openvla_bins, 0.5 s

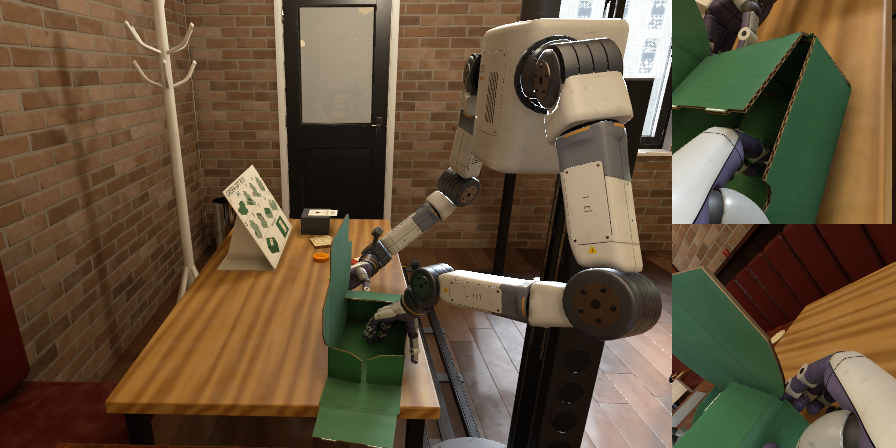R 54 184 1136, 17 52 -84, -98 1 -20, 37, tips 16 32 123, 20 83 127, 4 85 125, -12 91 122, -27 89 109. L 137 282 1006, -3 97 24, 61 20 -77, 96, tips 16 8 123, 20 -104 125, 5 -112 123, -12 -106 122, -29 -104 102. Base. Camera 1413, 0 -95 -33

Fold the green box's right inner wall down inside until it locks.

131 131 117 128 127 129 103 126 113 132 128 134 129 128 129 129 128 123 127 128 123 128 128 128 128 128 128 128 210 128 128 128 129 128 128 127 131 128 128 128 128 128 128 128 128 128 128
